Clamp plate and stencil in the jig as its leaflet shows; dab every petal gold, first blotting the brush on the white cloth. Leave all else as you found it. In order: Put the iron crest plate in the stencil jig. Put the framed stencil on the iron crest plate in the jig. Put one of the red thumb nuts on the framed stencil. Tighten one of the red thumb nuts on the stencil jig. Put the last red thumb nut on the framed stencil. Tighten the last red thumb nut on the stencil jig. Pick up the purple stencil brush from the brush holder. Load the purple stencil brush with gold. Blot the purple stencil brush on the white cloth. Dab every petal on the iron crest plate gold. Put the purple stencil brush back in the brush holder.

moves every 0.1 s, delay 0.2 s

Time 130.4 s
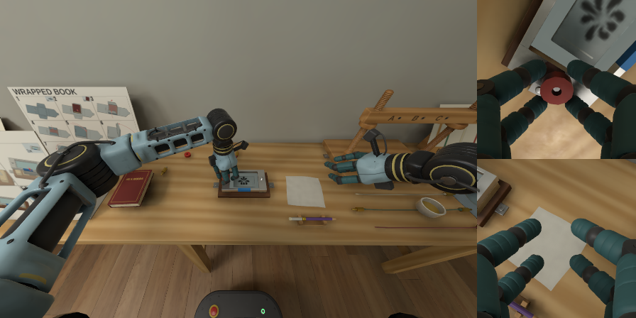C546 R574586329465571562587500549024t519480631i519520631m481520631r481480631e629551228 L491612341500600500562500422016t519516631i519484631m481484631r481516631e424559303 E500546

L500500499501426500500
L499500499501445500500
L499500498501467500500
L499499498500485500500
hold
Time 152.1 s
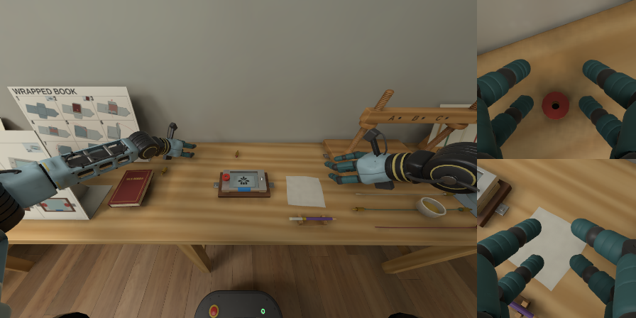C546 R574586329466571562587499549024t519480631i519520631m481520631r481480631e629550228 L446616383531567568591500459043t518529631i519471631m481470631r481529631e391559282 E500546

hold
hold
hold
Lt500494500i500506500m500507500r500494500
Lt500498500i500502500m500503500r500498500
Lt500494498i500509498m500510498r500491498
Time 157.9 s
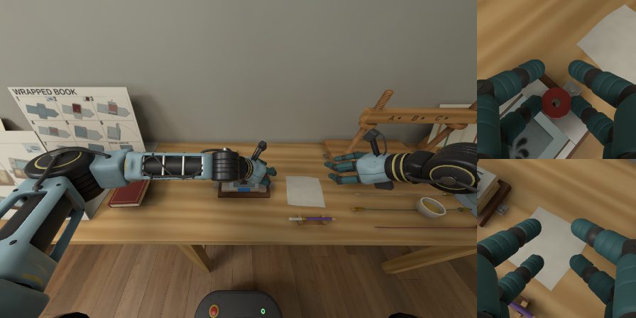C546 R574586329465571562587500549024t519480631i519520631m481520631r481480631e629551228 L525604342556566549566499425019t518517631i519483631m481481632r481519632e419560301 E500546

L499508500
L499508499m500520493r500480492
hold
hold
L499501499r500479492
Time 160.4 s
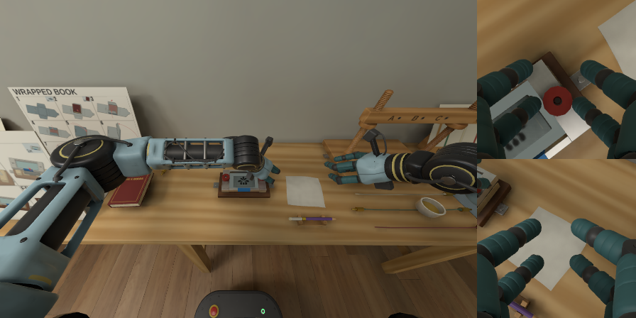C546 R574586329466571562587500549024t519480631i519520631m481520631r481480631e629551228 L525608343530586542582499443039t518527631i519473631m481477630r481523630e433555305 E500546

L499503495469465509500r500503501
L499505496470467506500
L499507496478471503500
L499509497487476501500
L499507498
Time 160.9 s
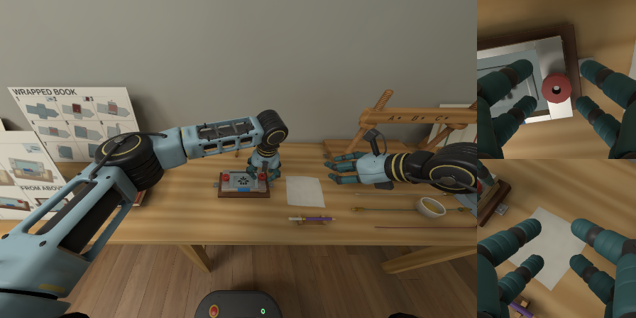C546 R574586329466571562587500549024t519480631i519520631m481520631r481480631e629551228 L524609342502599511599499486039t518527631i519473631m481474631r481526631e452554305 E500546

L499505498498491500500
Le502499499
hold
hold
hold
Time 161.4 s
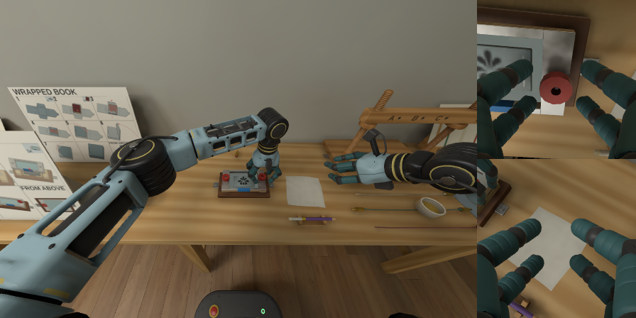C546 R574586329465571562587500549024t519480631i519520631m481520631r481480631e629551228 L524612341500600500600500508039t518527631i519473631m481474631r481527631e456557304 E500546

L498499500501501500500t500496500i500505500m500504500r500495500
L498498500
Lt500496500i500505500
Lt500496500i500505500m500504500r500495500
Lt500496500i500505500m500504500r500496500
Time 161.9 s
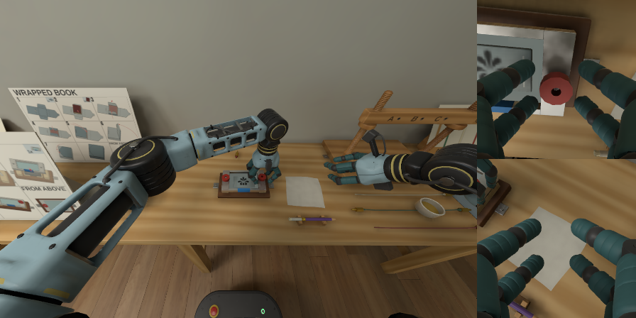C546 R574587329465571562587500549024t519480631i519520631m481520631r481480631e629551228 L524612341500600500600500508033t518525631i519475631m481476631r481524631e456556304 E500546

Lt500496500i500505500r500495500
L499500498500503500500t500496500i500505500m500504500r500496500
L499500498500506500500t500496500i500505500m500504500r500496500
L499500499500511500500t500496500i500505500r500496500
L499500499500517500500t500496500i500505500m500504500r500496500
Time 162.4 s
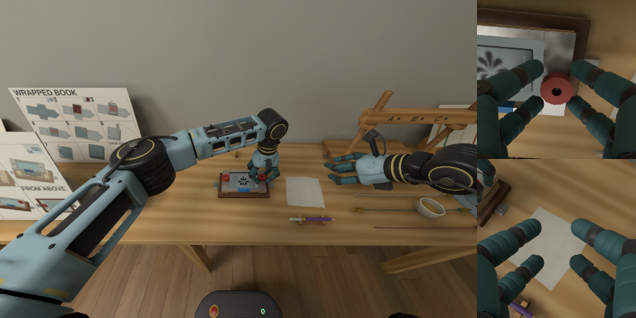C546 R574587329465571562587500549024t519480631i519520631m481520631r481480631e629551228 L524612341500600500600500507021t518519631i519482631m481481631r481518631e456556304 E500546

L499499499500534500500t500496500i500505500m500504500r500496500
L499499499500551500500t500496500i500505500r500496500
L499499499500564500500t500496500i500505500m500504500r500496500e503496501
L499499499500571501500t500496500i500505500m500504500r500495500
L499499499500573500500t500496500i500503500r500495500
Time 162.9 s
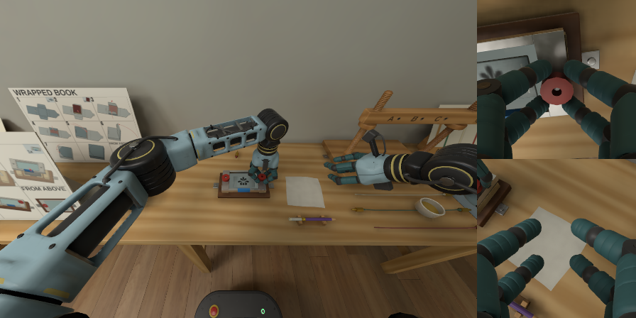C546 R574587329465571562587500549024t519480631i519520631m481520631r481480631e629551228 L524612341500600500597500477008t518513631i519489631m481486631r481513631e456556304 E500546

L499499499500574500500t500496501i500500499m500504501r500500499
L499499499500575500500t500495500i500500499m500504500r500501499
L498500499500575500500t500495500m500505500e502497501
L499500499500575501500t500498499i500502499m500502499r500498499
L499500499500575501500t500495497i500509496m500508496r500490496
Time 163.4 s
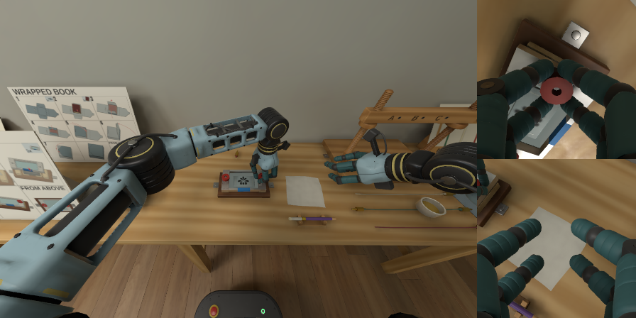C546 R574586329465571562587500549024t519480631i519520631m481520631r481480631e628551228 L524611341500600501539501408002t519508632i519490631m481490631r481512631e456555304 E500546

L499500499499575501500t499491495i500516493m500514493r500483493
L499499499499575501500t499488494i500520490m500518490r500480491
L499499499499575500500r500483492e503497500
L499499499500575500500
L498498498500575500500r500484492
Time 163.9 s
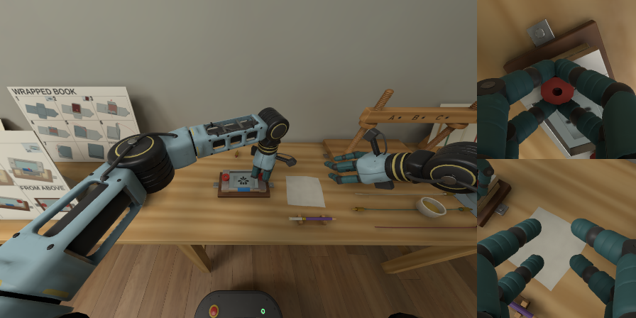C546 R574586329465571562587500549024t519480631i519520631m481520631r481480631e629551228 L524611341499600501446500416000t520504630i519493630m481494630r481507630e456554304 E500546

L498498498500575500500
L498498499500575501500
L498498499499575501500
L498498499500575501500e503497500
L498498499500575501500
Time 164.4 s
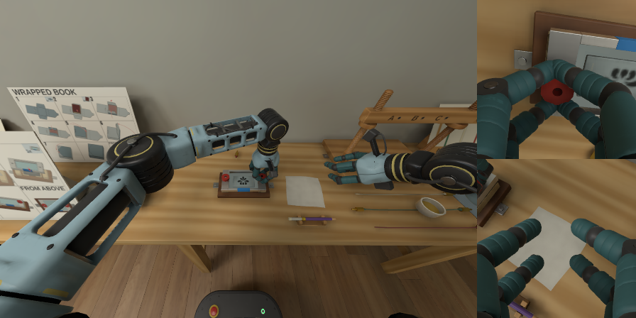C546 R574586329465571562587500549024t519480631i519520631m481520631r481480631e628551227 L524612341500600501400500498000t520501629i519495630m481494630r481507630e456554304 E500546

L498498499500575500500
L498498500499575501500
L498498500499575501500m500517491e503497499
L498498500500575501500
L499498500500575500500
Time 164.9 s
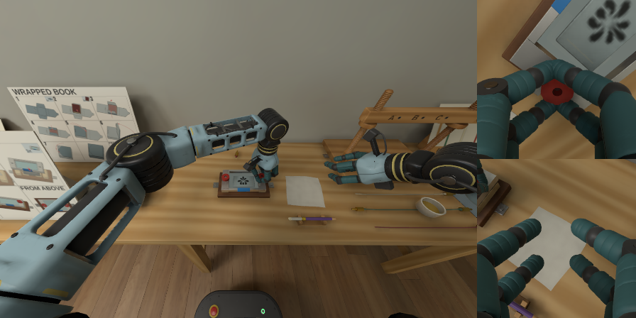C546 R574586329465571562587500549024t519480631i519520631m481520631r481480631e628551228 L524612341500600500442500582000t520500629i519495630m481494630r481507630e456554304 E500546

L499498500500575500500
L499498500500575500500
L499498500500572500500e503497500
L499498500500554500500
hold
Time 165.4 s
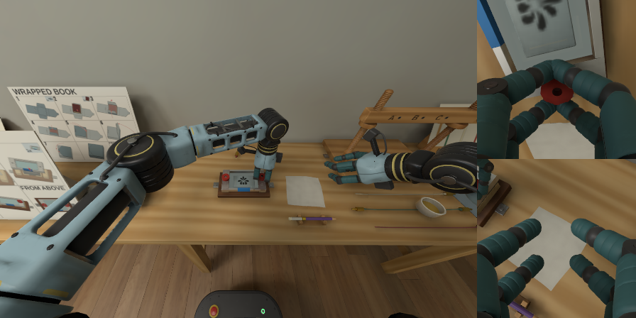C546 R574586329465571562587500549024t519480631i519520631m481520631r481480631e629551228 L524612341500600500535500594000t520500629i519495630m481494630r481507629e456554304 E500546

hold
L499498500501505500500
hold
hold
L499498500501502500500
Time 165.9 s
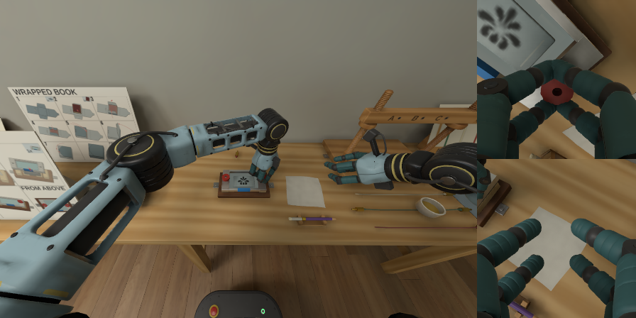C546 R574586329465571562587500549024t519480631i519520631m481520631r481480631e629551228 L524612341500600500574500567000t520501629i519495630m481494630r481507629e456553304 E500546

L499498500500503500500t499498498i500510494m500510494r500490495
L499498500500501500500t499508501i500499499m500499499r500501499
L499499500500495500500t499514502i500490501m500491501r500508501
L499499500501475500500t499515503i500489502m500490502r500510502
L499499500501453500500t499514502i500488502m500490501r500510502
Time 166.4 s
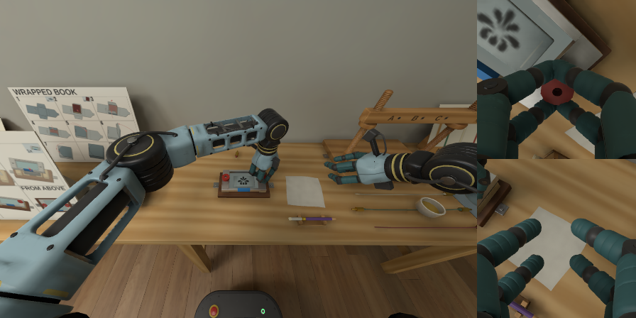C546 R574586329465571562587500549024t519480631i519520631m481520631r481480631e629551228 L524612341500600500576500565000t520502629i519494630m481493630r481507630e456553304 E500546

L499499499501436500500t499507501r500509502
L499499499501427499500t500501500i500498500m500498500r500503500e501501500
L499499498501424499500t500498500m500501500r500499500
L499500498500424499500i500502500
L499500498500423499500e501499500
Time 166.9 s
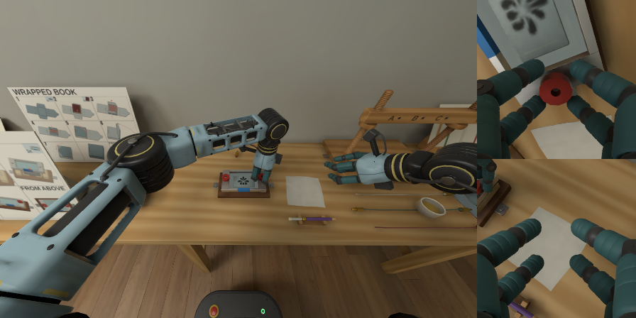C546 R574586329465571562587500549024t519480631i519520631m481520631r481480631e629551228 L524612341499600501530500595020t518518631i519482631m481482631r481518631e456554304 E500546

L499500499500423499500i500501500
L499499499500423500500
L499499499500423500500
L499499499500423500500
L499499499501423499500e501501500
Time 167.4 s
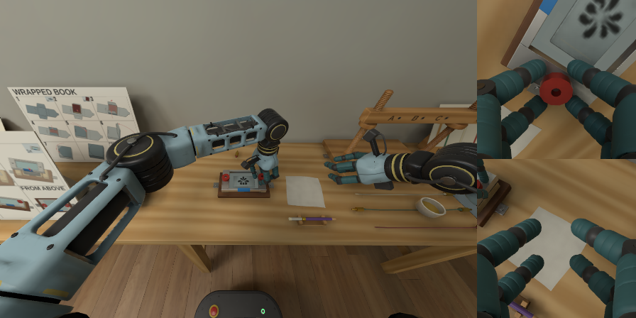C546 R574586329465571562587500549024t519480631i519520631m481520631r481480631e629551228 L524612341500600501436499577017t519516631i519484631m481484631r481516631e456554304 E500546

L499499499501423499500
L499499499501423499500
L499500499500423499500e502500500
L499500499500423499500
L499499499500423499500
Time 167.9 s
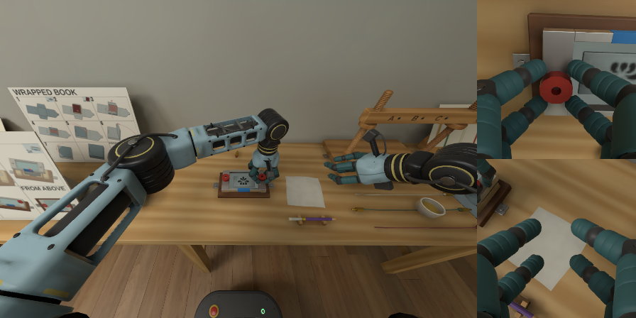C546 R574587329465571562587500549024t519480631i519520631m481520631r481480631e629551228 L524612341500600501402500478016t519516631i519484631m481484631r481516631e456555304 E500546

L499499499501423500500
L499499499501423500500e501500499
L499499499501423500500
L499499499501423499500
L499499499501423499500e501500500
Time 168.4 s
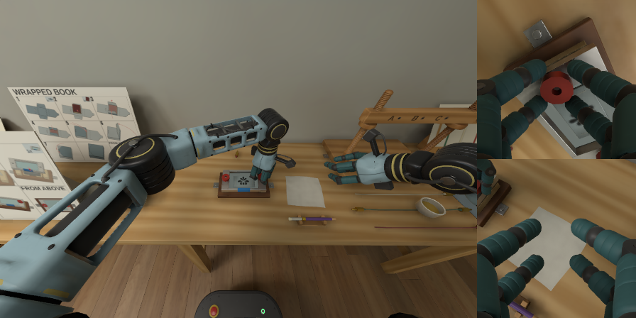C546 R574586329465571562587500549024t519480631i519520631m481520631r481480631e629551228 L524612341499600500457500410016t519516631i519484631m481484631r481516631e456555304 E500546

L499499499501423499500
L499500499500423499500
L499499499500423499500
L499500499500423499500e502502500
L499500499501423500500
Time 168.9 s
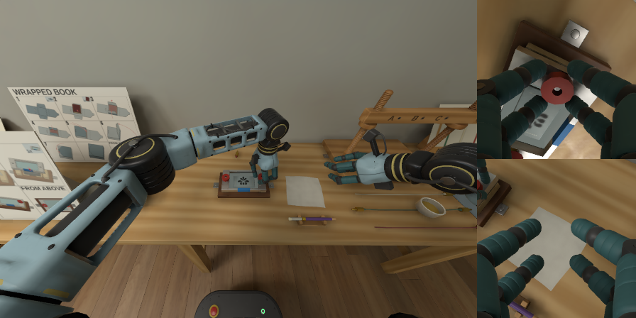C546 R574586329465571562587500549024t519480631i519520631m481520631r481480631e629551228 L524612341499600501553501415016t519516631i519484631m481484631r481516631e456555304 E500546

L499500499501426500500
L499499498501445500500
hold
L499499498500485500500
hold
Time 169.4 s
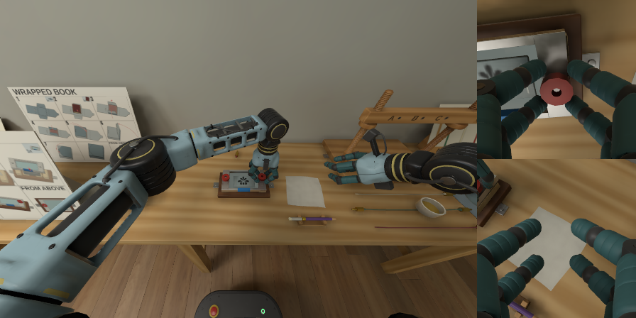C546 R574586329465571562587500549024t519480631i519520631m481520631r481480631e629551228 L524612341500600500600500494016t519516631i519484631m481484631r481516631e456556304 E500546

hold
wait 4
L498499499
hold
hold
hold
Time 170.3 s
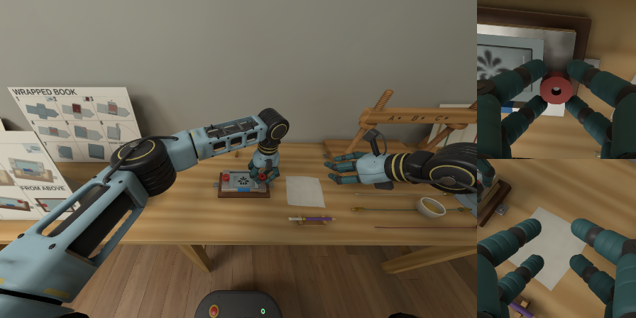C546 R574586329465571562587500549024t519480631i519520631m481520631r481480631e629551228 L524612341499600500600501507016t519516631i519484631m481484631r481516631e456556304 E500546

L499500499500503500500t500495500i500505500m500505500r500495500
L499500499500506500500
L499500499500511500500t500495500i500505500m500505500r500495500e499497499
L499499499500518500500t500495500i500505500m500505500r500495500
L498499499500534500500t500495500i500505500m500505500r500495500
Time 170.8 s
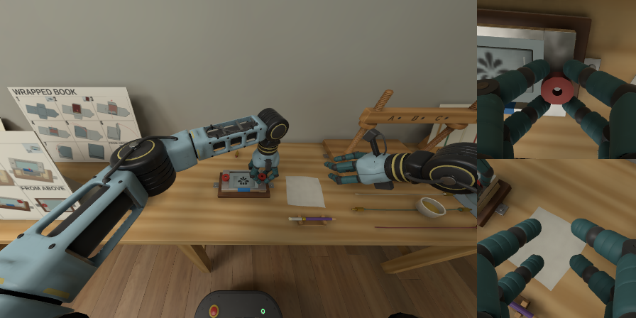C546 R574586329465571562587500549024t519480631i519520631m481520631r481480631e629551228 L524612341499600500600501504009t519512631i519487631m481488631r481512631e456556304 E500546

L499499499500551500500t500494500i500505500m500505500r500499500
L498499499500564500500t500494500i500501500m500505500
L499499499500571500500t500496498i500506497m500505498r500493497e501498500
L499500499500573500500t500493495i500513493m500511494r500485493
L499500499500575500500t499486493i500523489m500519490r500476489
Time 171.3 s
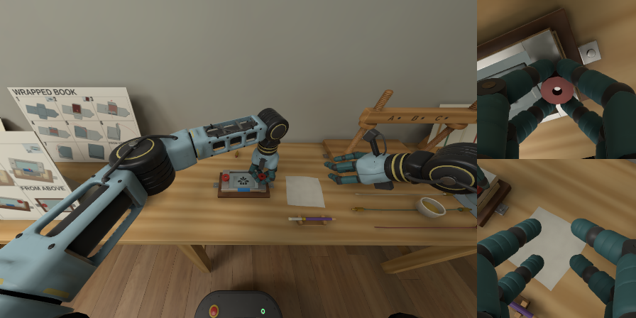C546 R574586329465571562587500549024t519480631i519520631m481520631r481480631e628551228 L523612341499600501588501452001t519507632i519490632m481493632r481512632e456556304 E500546

L499499499499575500500i500522489m500519489
L499498499499575500500m500518490e502496500
L498498498499575501500t499491495
L498498498500575500500m500516491
L498498498500575500500
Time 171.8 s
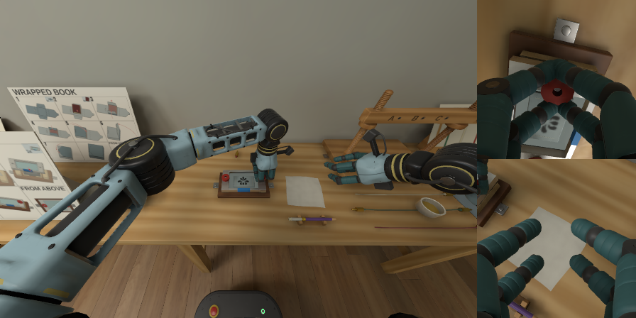C546 R574586329465571562587500549024t519480631i519520631m481520631r481480631e628551227 L523612341500600500511500401000t520501629i519496630m481497629r481505630e456556304 E500546

L498498499500575500500
L498498499500575501500i500518490e501497499
L498498499500575501500
L498498499500575501500
L498498499500575501500
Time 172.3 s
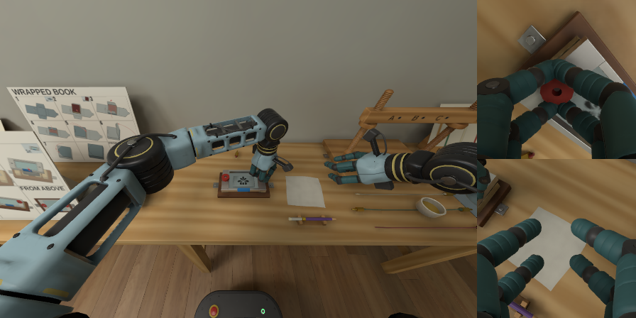C546 R574586329465571562587500549024t519480631i519520631m481520631r481480631e628551227 L523612341500600501424500435000t520501629i519495630m481497629r481504630e455555304 E500546

L498498499499575500500e503496500
L498498499500575500500
L498498499500575501500
L498498499500575501500
L498498499500575501500
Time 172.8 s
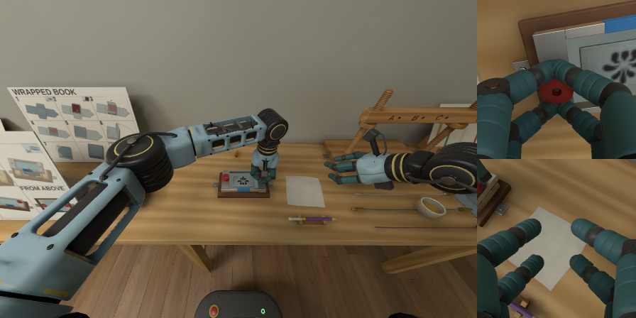C546 R574586329465571562587500549024t519480631i519520631m481520631r481480631e628551227 L523612341500600500404500527000t520501629i519495630m481497629r481504630e456554304 E500546

L498498499500575500500
L498498499500575500500e501498500
L498498499500575500500
L498498499500575501500
L498498499500575501500
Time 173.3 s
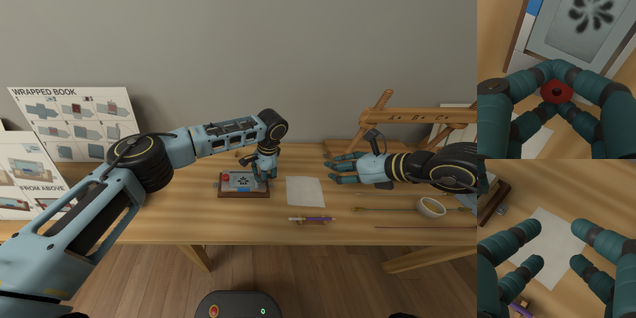C546 R574586329465571562587500549024t519480631i519520631m481520631r481480631e628551228 L524612341500600500468500595000t520501629i519495630m481497629r481504630e456554304 E500546

L498498499500575501500
L498498500500571500500e501496500
L498498500500553500500
L498498500500532500500
hold
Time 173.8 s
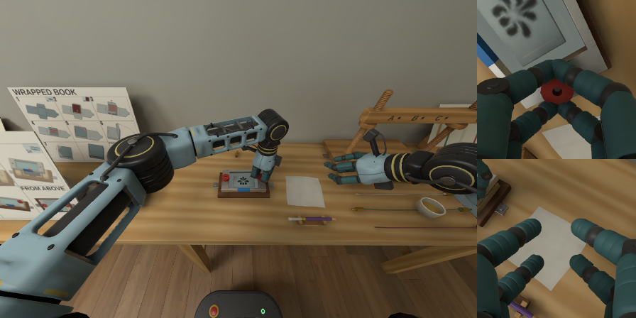C546 R574586329465571562587500549024t519480631i519520631m481520631r481480631e628551228 L524612341500600500559500580000t520501629i519495631m481498629r481504630e456554304 E500546

hold
hold
hold
L498498500500502500500
L498498500500503500500t499497498i500512493m500508495r500489493
